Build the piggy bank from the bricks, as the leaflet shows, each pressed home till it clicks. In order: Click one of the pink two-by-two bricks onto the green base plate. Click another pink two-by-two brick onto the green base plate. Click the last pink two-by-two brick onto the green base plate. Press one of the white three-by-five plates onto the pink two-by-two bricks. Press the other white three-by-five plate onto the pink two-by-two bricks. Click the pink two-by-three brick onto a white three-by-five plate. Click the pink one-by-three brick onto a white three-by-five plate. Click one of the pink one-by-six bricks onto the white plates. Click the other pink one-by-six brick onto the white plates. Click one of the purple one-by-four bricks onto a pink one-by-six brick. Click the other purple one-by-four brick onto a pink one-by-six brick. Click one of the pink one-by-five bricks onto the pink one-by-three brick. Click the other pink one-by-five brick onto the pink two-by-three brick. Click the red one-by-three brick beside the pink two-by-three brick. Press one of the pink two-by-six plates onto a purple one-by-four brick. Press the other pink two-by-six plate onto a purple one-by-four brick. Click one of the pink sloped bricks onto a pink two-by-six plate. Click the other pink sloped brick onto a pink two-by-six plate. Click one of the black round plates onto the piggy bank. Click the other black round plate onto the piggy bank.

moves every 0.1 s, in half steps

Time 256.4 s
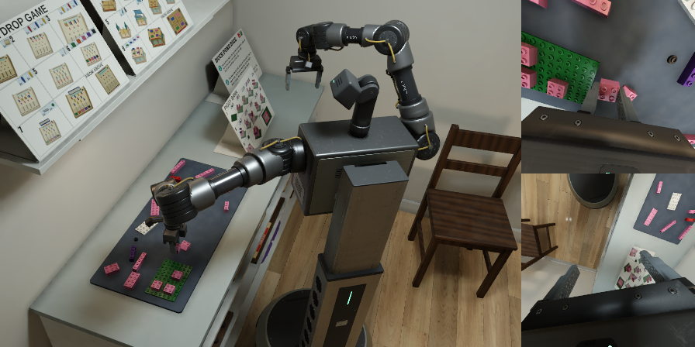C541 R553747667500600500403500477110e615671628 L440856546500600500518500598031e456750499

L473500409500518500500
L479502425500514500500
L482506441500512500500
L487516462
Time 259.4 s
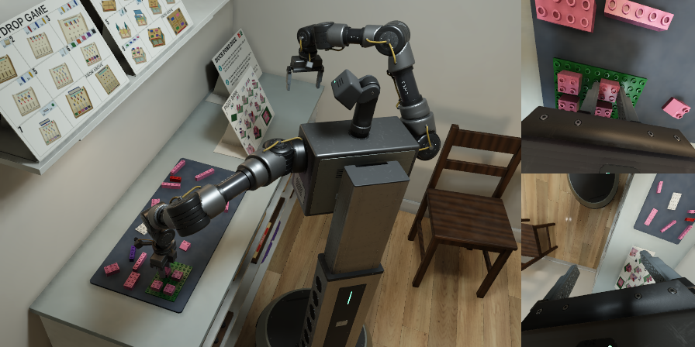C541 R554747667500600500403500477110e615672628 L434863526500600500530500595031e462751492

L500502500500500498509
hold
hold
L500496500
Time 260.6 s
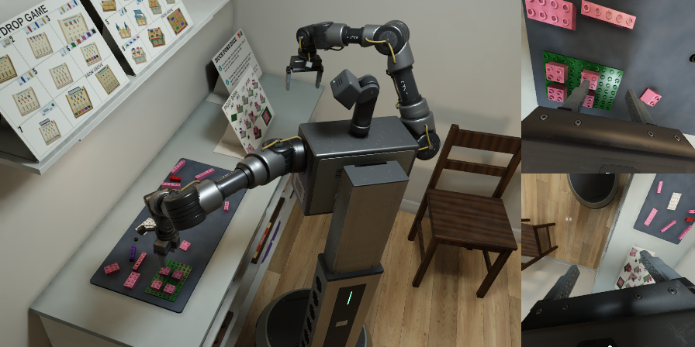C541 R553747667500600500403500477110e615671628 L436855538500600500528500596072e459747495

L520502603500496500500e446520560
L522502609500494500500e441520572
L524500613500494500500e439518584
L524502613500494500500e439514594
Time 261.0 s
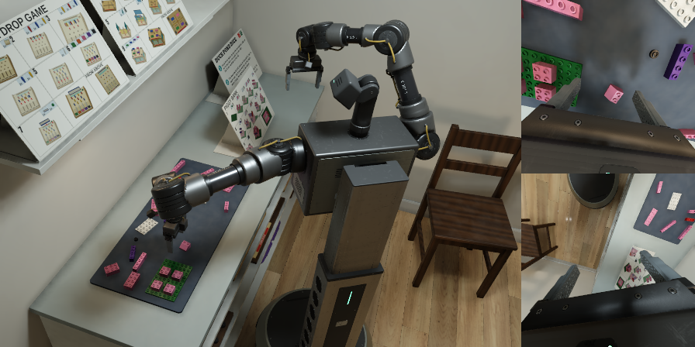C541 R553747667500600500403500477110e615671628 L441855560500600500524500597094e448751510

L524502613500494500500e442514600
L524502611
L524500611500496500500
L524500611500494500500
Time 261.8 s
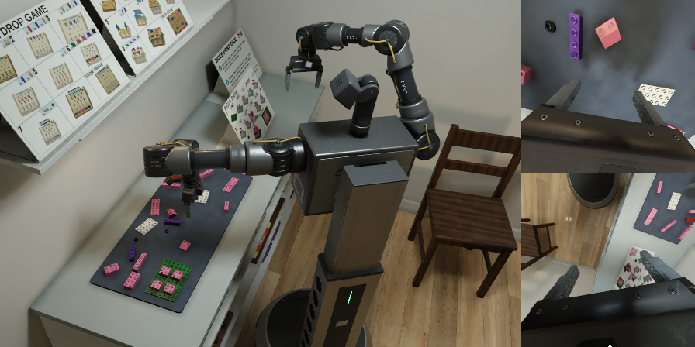C541 R553747667500600500403500477110e615671628 L451856606500600500516500599094e432756558

L522500601500496500500
L519500593500496500500
L515504573500496500500
L512504556
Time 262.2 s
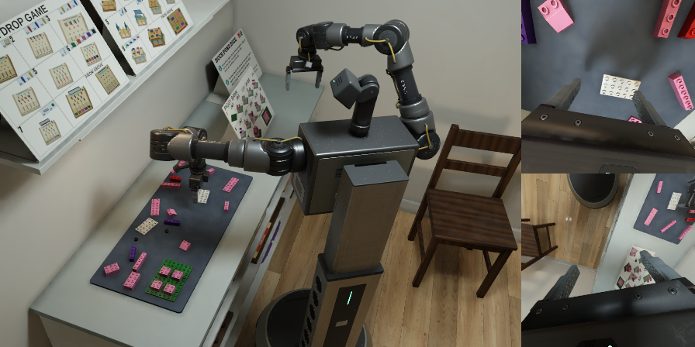C541 R553747667500600500403500477110e615671628 L455857625500600500514500599094e433756578

L509508534500498500500
L505512520
L502512508
L500508504502500500500
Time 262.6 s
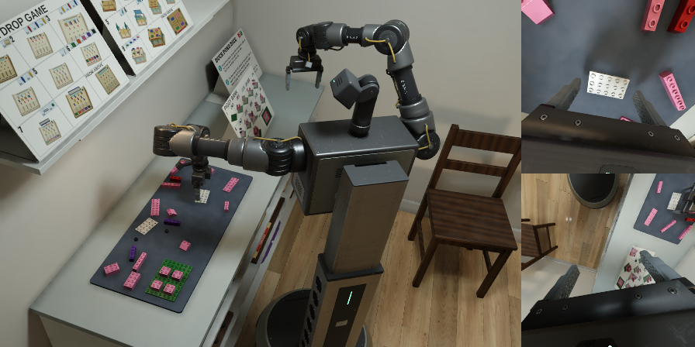C541 R553747667500600500403500477110e615671628 L456859631500600499513501599094e435757584

L500504500
hold
hold
hold
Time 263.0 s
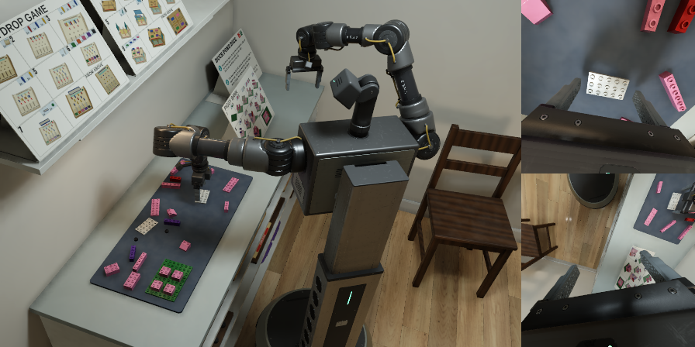C541 R553747667500600500403500477110e615671628 L456859631500600500513500599094e435757584

L500510500
L500520500
L500526500
L500526500
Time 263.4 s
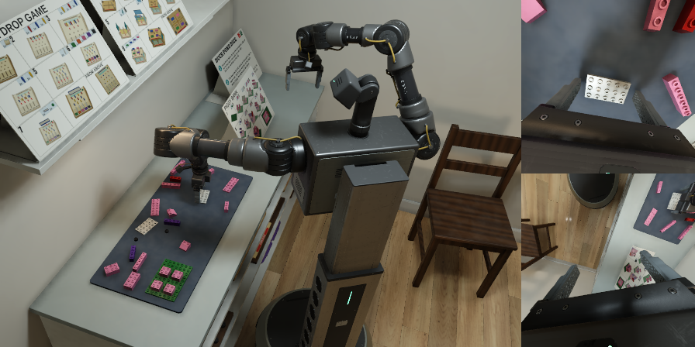C541 R553747667500600500403500477110e615671628 L456864631500600500513500599094e435759585

L500522498
L500514500
L500506500500498500500
hold
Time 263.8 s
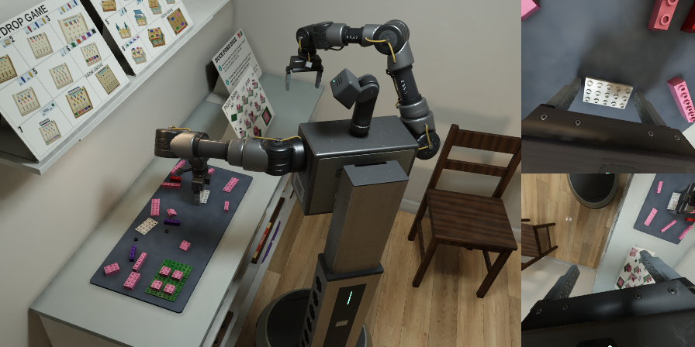C541 R553747667500600500403500477110e615671628 L455866631500600500512500599094e435761586

hold
L500500500500500500460
L500500500500500500460
L500500500500500500460
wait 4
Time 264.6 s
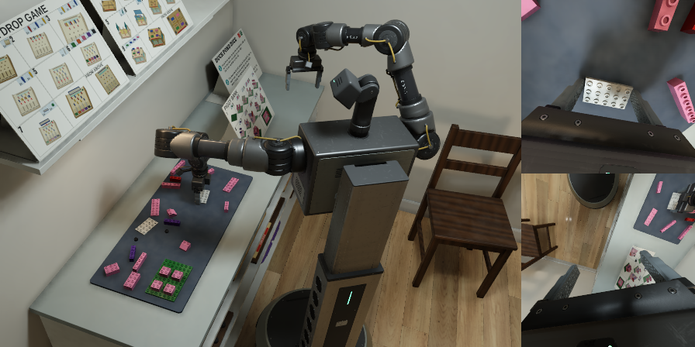C541 R553747667500600500403500477110e615671628 L455866631500600500512500599079e435761586

L502498500500500500460
L502498500500500500490
L500500500500500500490
L500498500500500500490
L500486500
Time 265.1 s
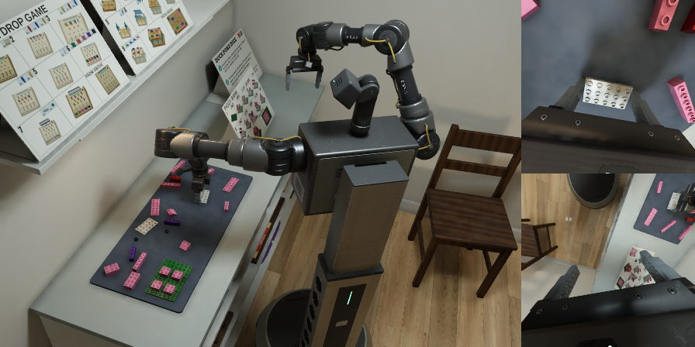C541 R553747667500600500403500477110e615671628 L455866631500600500512500599079e435761586

L500472498
L498462490500498500500
L499458478500494500500
L493470460500486500500
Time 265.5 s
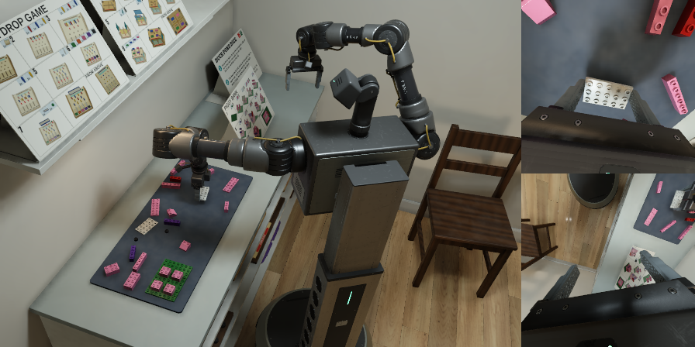C541 R553747667500600500403500477110e615671628 L455859629500600500510500599079e434758581

L490486442500480500500
L487496421500474500500
L485498405500470500500
L484498395500466500500
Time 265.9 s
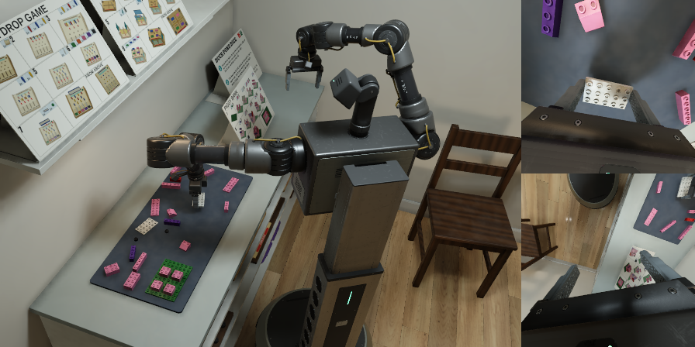C541 R553747667500600500403500477110e615671628 L453857613500600500492500600079e432756565

L482498387498464500500
L482498385498462500500
L480498385500462500500e524488377
L480496383500462500500e533492371
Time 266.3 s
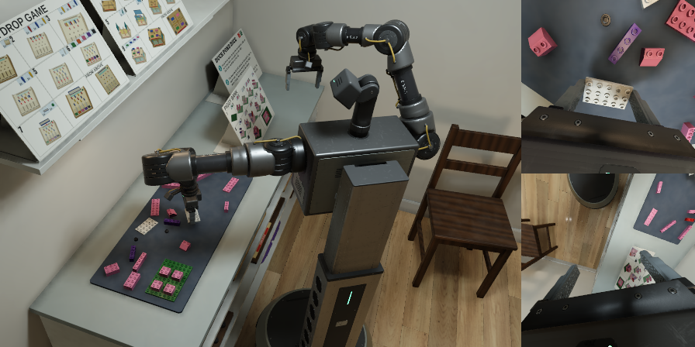C541 R553747667500600500403500477110e615671628 L448857590500600500466500594079e434754541

L482496385500464498500
L482498383500462500500
L482498385500462500500
L480496385500462500500e560486392
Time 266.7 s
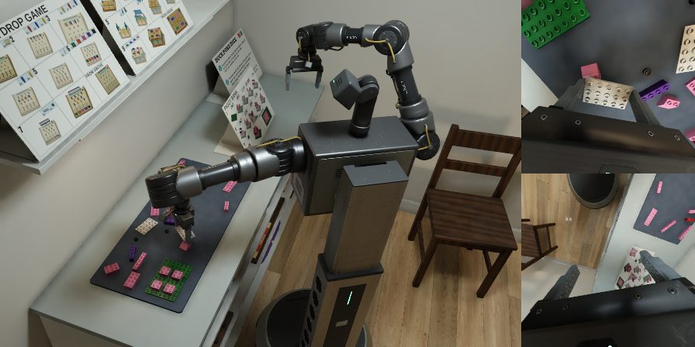C541 R553747667500600500403500477110e615671628 L445856566500600500442500581079e444751516

L480496385498464500500e565490402
L482498385498462500500
L482498383500462502500
L480498383500462502500
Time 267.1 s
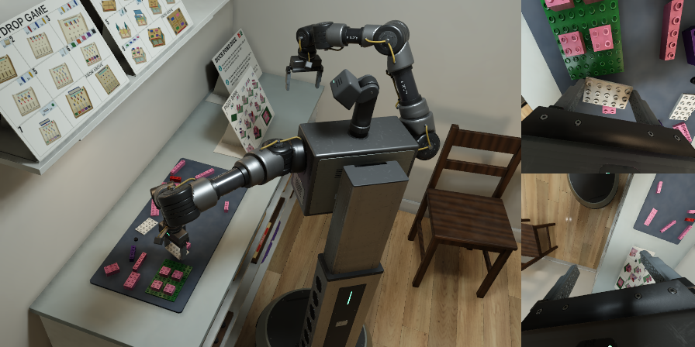C541 R553747667500600500403500477110e615671628 L441856542500600500422500563079e458748497

L480496385500464500500e564488440
L484496395500466500500e558492450
L485498403500468500500e549494462
L487500421498474500500e535494473
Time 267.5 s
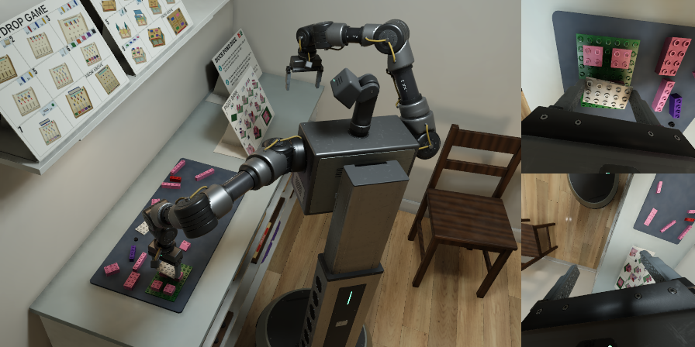C541 R553747667500600500403500477110e615671628 L437855519500600500409500541079e470746486

L490502440498480500500
L493506460500488500500
L497514476500492502500
L496512490
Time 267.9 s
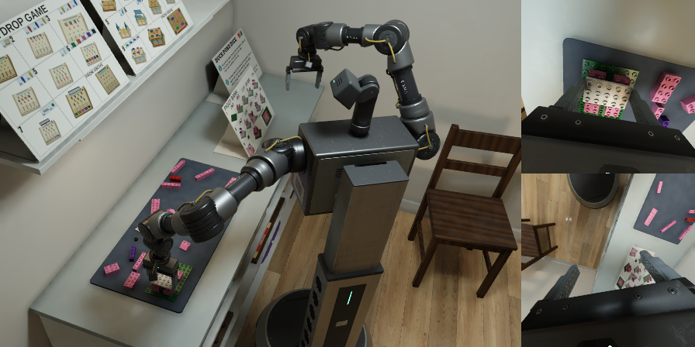C541 R553747667500600500403500477110e615671628 L435857510500600500405500531079e474746484

L498508498
L500504500
hold
hold
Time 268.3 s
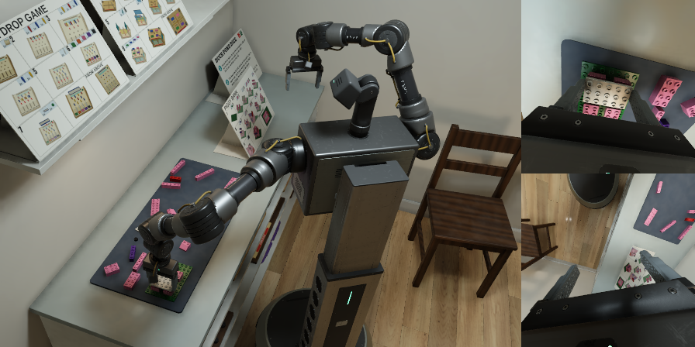C541 R553747667500600500403500477110e615671628 L435858509499600500405500530079e474747484

hold
L500502500
L500504500500500498500
L500506500
L500506500
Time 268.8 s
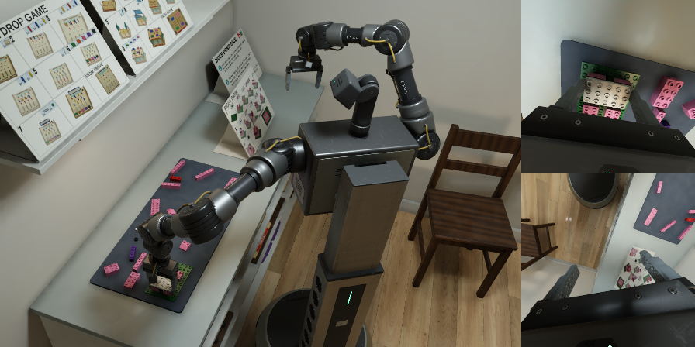C541 R553747667500600500403500477110e615671628 L435859509500600500405500530079e473748484

L500508500
L500512500
L500516500
L500522500500500500500
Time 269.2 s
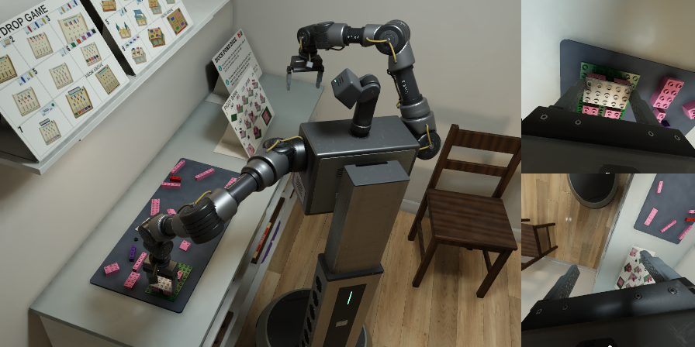C541 R554747667500600500403500477110e615671628 L435860509500600500405500530079e473749484

hold
hold
L500522500
L500526500
L500528500
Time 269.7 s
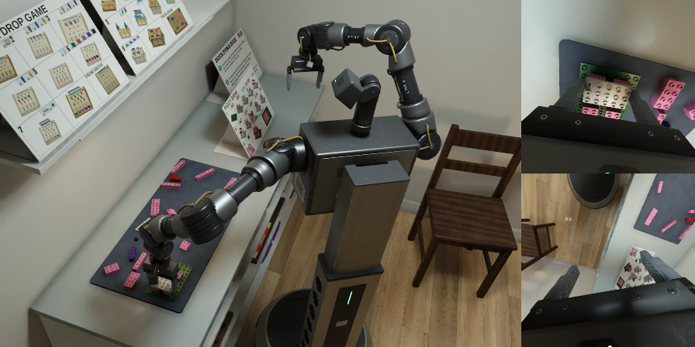C541 R554747667500600500403500477110e615671628 L435860509499600500405499530079e472749484

hold
hold
L500514500
L500496500
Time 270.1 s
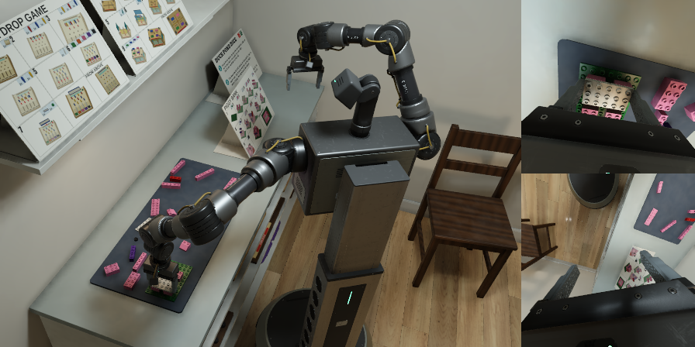C541 R554747667500600500403500477110e615671628 L435861509499600500405499530079e473750484

L500492500
L502492500500500500510
L502494502500500500508
hold
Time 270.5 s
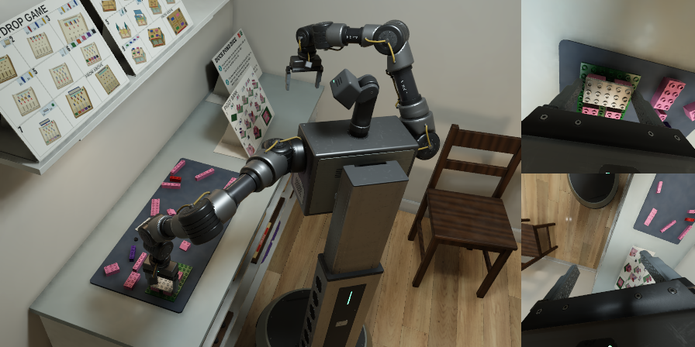C541 R553747667500600500403500477110e615671628 L435860509500600500405500530089e473749484

hold
L500500500
L500492500
L500482500
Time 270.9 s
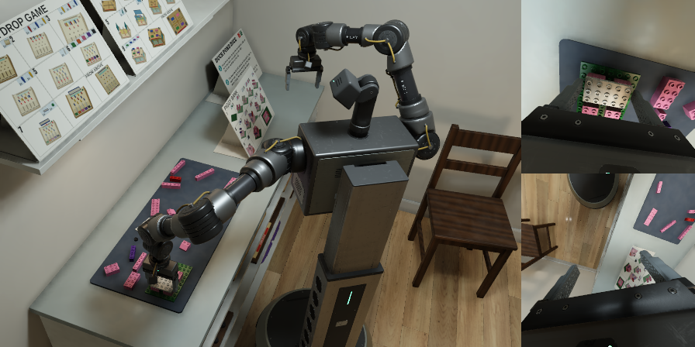C541 R553747667500600500403500477110e615671628 L435860509500600500405500530087e473748484

L500474506500496500500
L498474514500492500500
L489482528500486500500
L485494539500480500500e482514513
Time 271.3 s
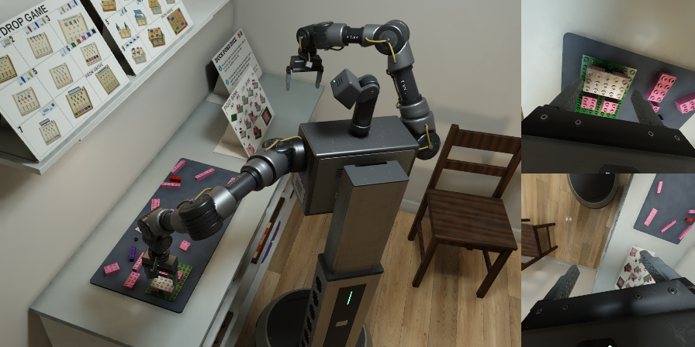C541 R553747667500600500403500477110e615671628 L434855512500600500403500525087e472745485

L478502553500474500500
L474502565500470500500
L471500575500464500500
L469502579500462500500
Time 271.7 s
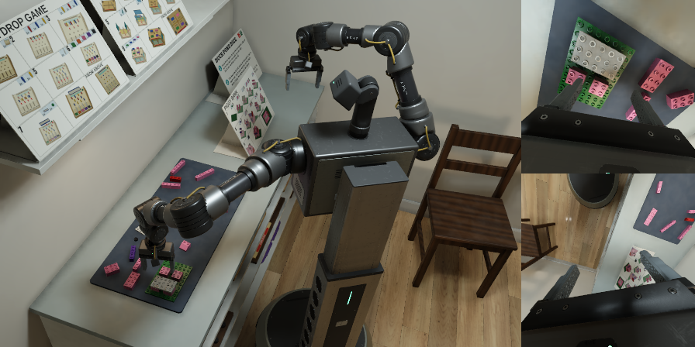C541 R553747667500600500403500477110e615672627 L429855525500600500400500503087e464749491

L469502581500462500500
L469502581500460500500e454526548
L469502579500460500500
L469502581500460500500
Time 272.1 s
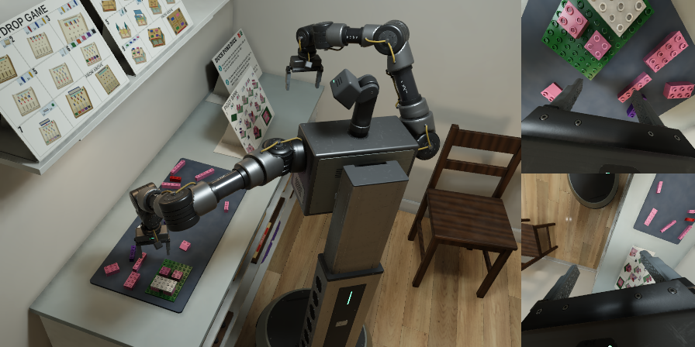C541 R553747667500600500403500477110e615671628 L422855542500600500403500475087e454754501

L469502581500462500500
L469502581500462500500
L469502581500460500500e460516567
L469502581500460500500
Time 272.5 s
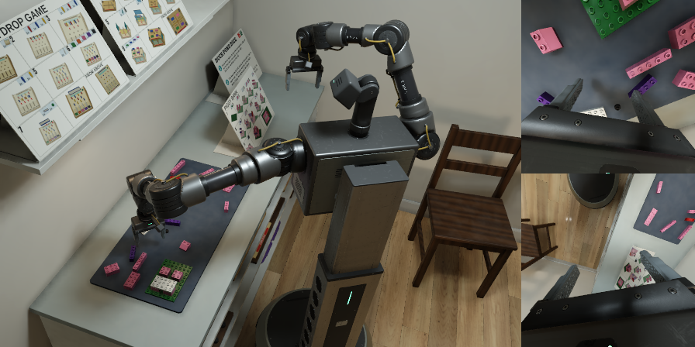C541 R553747667500600500403500477110e615671628 L416856559500600500414500449087e445757515

L469500581500460502500
L469502579500462502500
L471500573500464500500
L474500565500468500500
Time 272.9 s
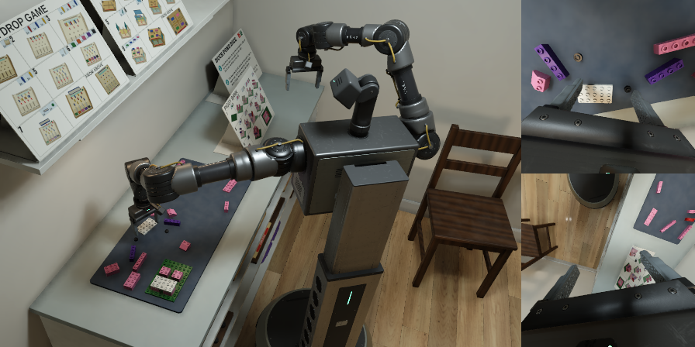C541 R553747667500600500403500477110e615671628 L409856575500600500432500427087e437756531

L480502553502474500500
L487506540502480500500
L491510526500488500500
L493512516500494502500
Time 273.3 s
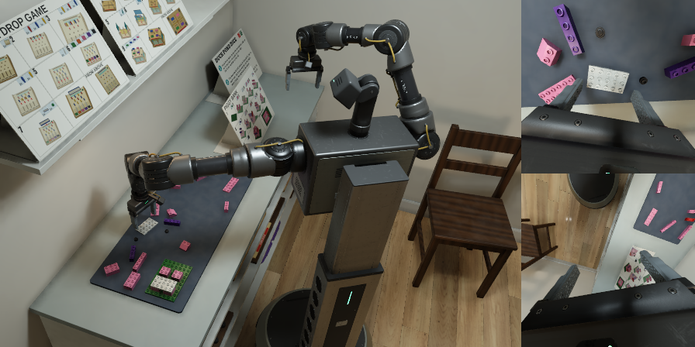C541 R553747667500600500403500477110e615671628 L406858584501600500444500417087e434755541

L498510508500496502500
L500508500500498500500
hold
hold
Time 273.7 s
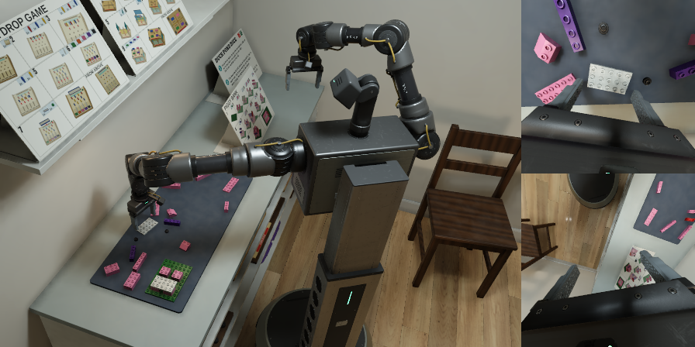C541 R553747667500600500403500477110e615671628 L405860585500600500445500416087e434755543

hold
L502510500
L502520500
L500526500
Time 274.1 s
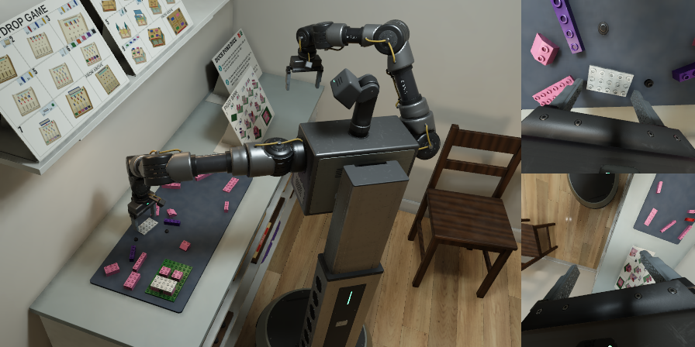C541 R553747667500600500403500477110e615671628 L405862585500600500445500416087e434755544

L500526498
L500520498
L500514500
hold
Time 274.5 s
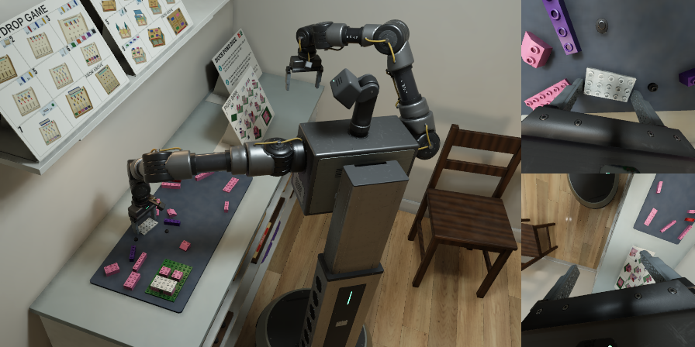C541 R553747667500600500403500477110e615671628 L405866585500600500445500416087e433755547

hold
hold
L502500500500500500460
L502500500500500500460
L500500500500500500460
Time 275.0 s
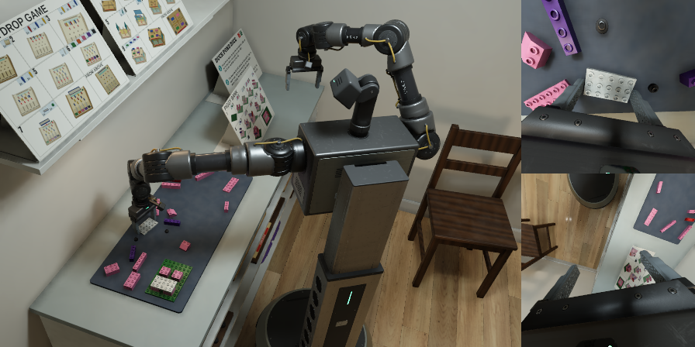C541 R553747667500600500403500477110e615671628 L405866585500600500445500416079e433755548

L500498500500500500460
L500498500500500500490
L500500500500500500490
L500492500500500500490
L502480500
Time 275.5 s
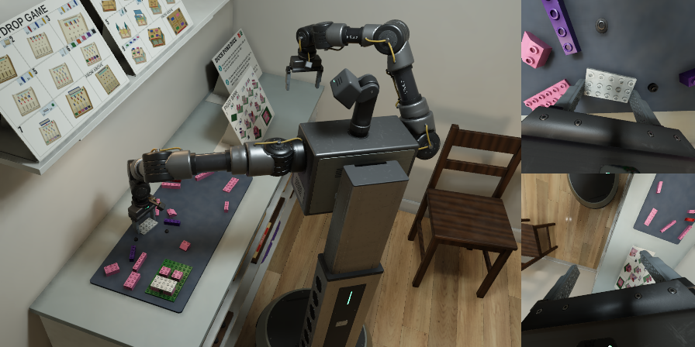C541 R553747667500600500403500477110e615671628 L405866585500600500445500416079e433755547

L502468496500502500500
L506458490500506500500
L511462484500510500500
Re500502500 L517478475500516500500e509492462
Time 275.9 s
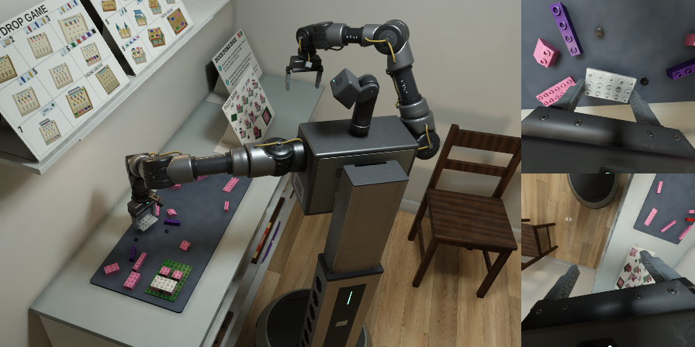C541 R553747667500600500403500477110e615671628 L406858583500600500442500419079e435755540

L521492465500522500500
L528498453500528500500
L532498447500534500500
L536498439500538500500
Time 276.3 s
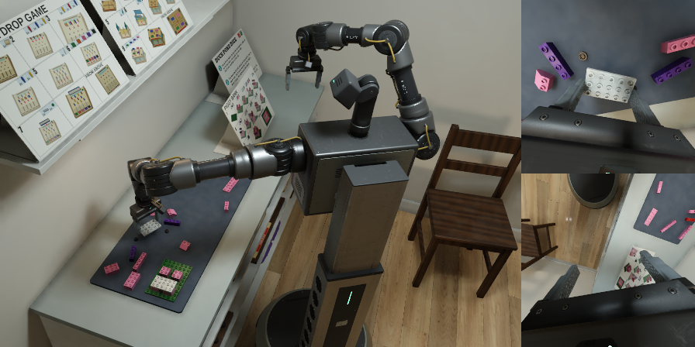C541 R553747667500600500403500477110e615671628 L411857574500600500427500432079e437753530

L538496435500540500500
L538496437500538500500e530494437
L538496435500538498500
L538498437500540498500
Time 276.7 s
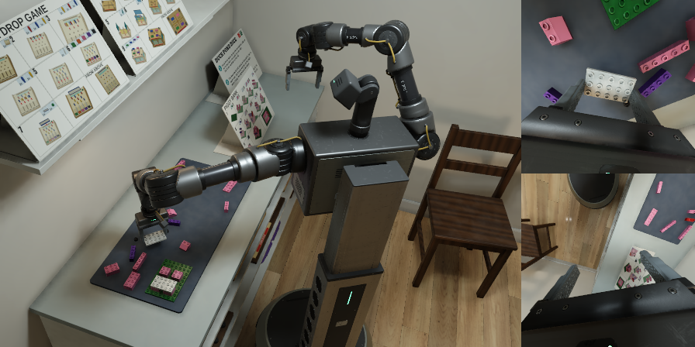C541 R553747667500600500403500477110e615671628 L419857561500600500411500455079e443751517

L538498435500540500500
L538496437500540500500
L536496435500538500500e536484449
L536496435500538500500e540484447
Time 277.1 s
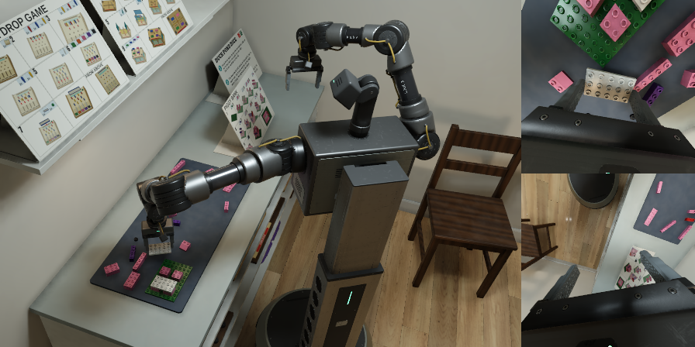C541 R553747667500600500403500477110e615671628 L427856547500600500402500482079e450747506

L538496437500540500500
L538496437500540500500
L536498439500538500500
L532498445500534500500
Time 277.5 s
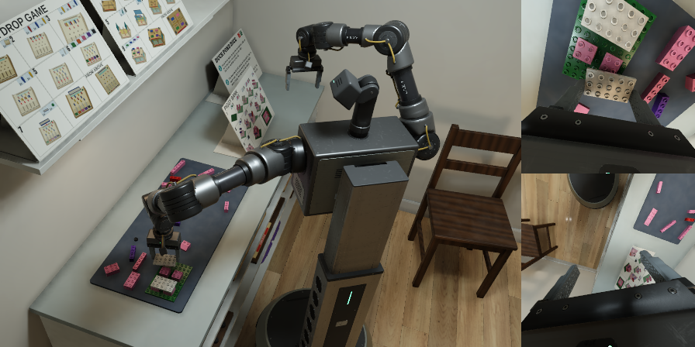C541 R553747667500600500403500477110e615671628 L435856534500600500401500511079e458743497

L528498453500528500500
L523500463500524500500e527492475
L515506473500516500500e519502483
L511512482498510500500
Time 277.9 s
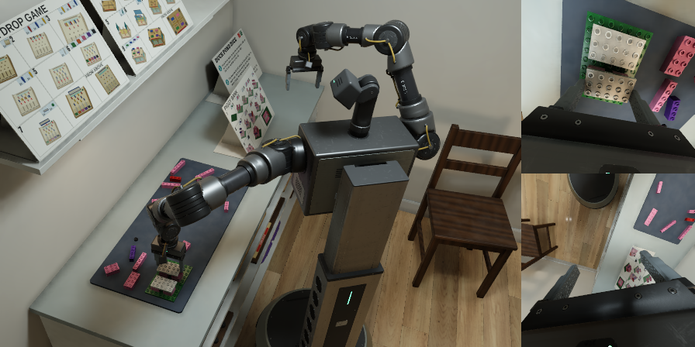C541 R553747667500600500403500477110e615671628 L439856526500600500404500528079e464741492

L504512492498506500500
L502510498
L500506500
hold
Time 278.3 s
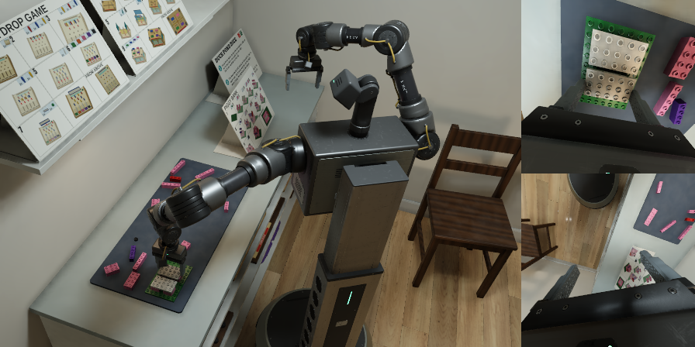C541 R553747667500600500403500477110e615671628 L440858525500600500405500531079e464742492

hold
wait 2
L500502498
L498504494
hold
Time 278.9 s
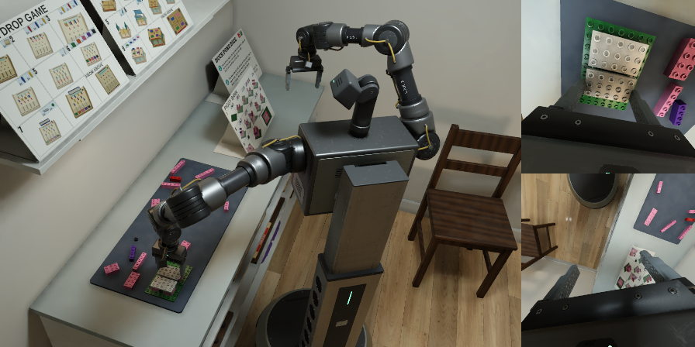C541 R553747667500600500403500477110e615671628 L440859524500600500405500531079e464742492

L500502498
L502502500
L502504500
L500508500
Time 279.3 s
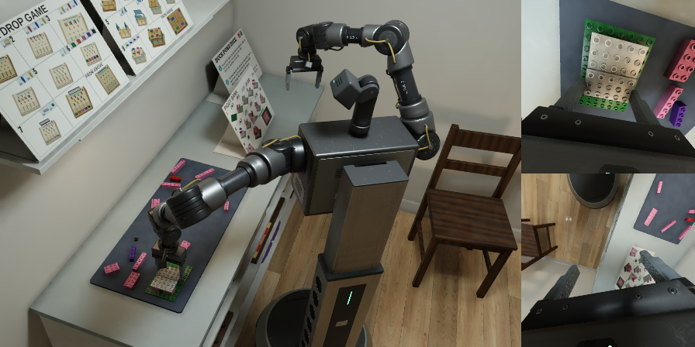C541 R553747667500600500403500477110e615671628 L440859524500600500405500531079e464742492

L500512500
L500518500
L500522500
hold
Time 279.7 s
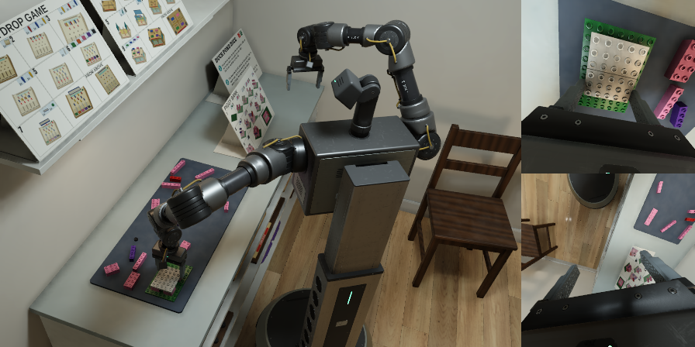C541 R554747667500600500403500477110e615671628 L440860524499600500405499531079e463743492

hold
L500516500
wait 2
L500510500
L500504500
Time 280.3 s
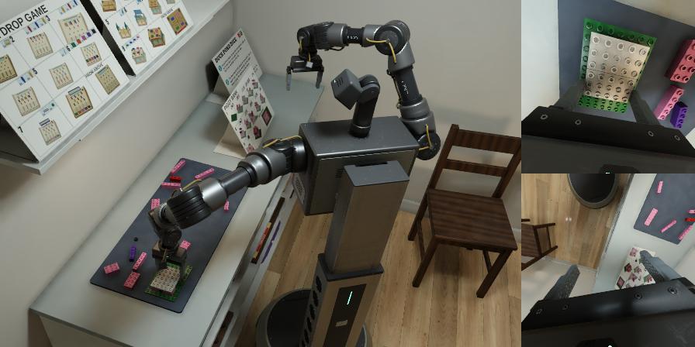C541 R554747667500600500403500477110e615671628 L440860524499600500405499531079e463743492

L500502500
L500500500500500498510
L500500500500500498509
hold
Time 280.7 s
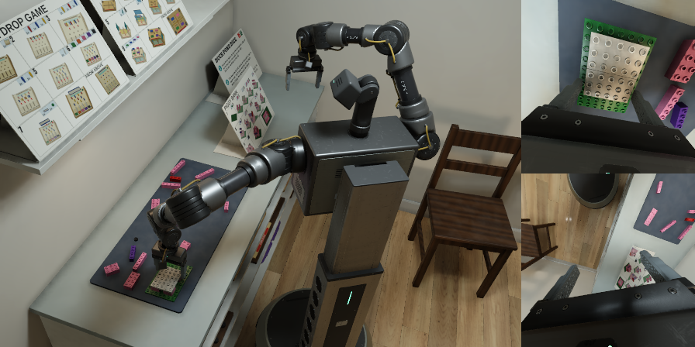C541 R553747667500600500403500477110e615671628 L440860524500600500405500531088e463743492

hold
L502498500
L502490500
L500482500
